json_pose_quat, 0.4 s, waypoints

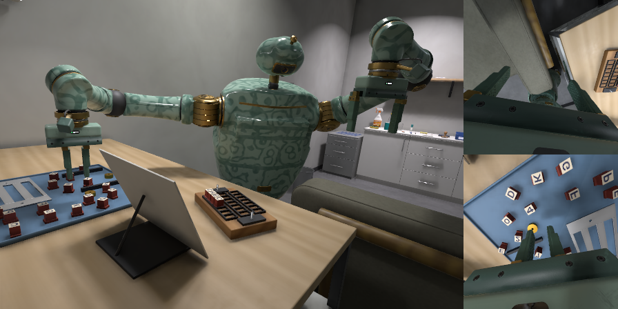R 411 -577 76, -1 1 -100, 41 -91 -1, 25. L 512 142 231, 0 0 -100, 0 -100 0, 110. Base. Camera 1079 -331 301, -95 20 -24, 19 98 6
{"right": {"position": [0.411, -0.577, 0.076], "rotation": [0.004, -0.978, -0.208, 0.004], "gripper": 0.025}, "left": {"position": [0.512, 0.142, 0.231], "rotation": [0.000, -1.000, 0.000, 0.000], "gripper": 0.110}, "base": [0.000, 0.000, 0.000]}

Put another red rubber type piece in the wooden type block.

{"right": {"position": [0.493, -0.554, 0.054], "rotation": [0.003, -0.976, -0.216, 0.002]}}
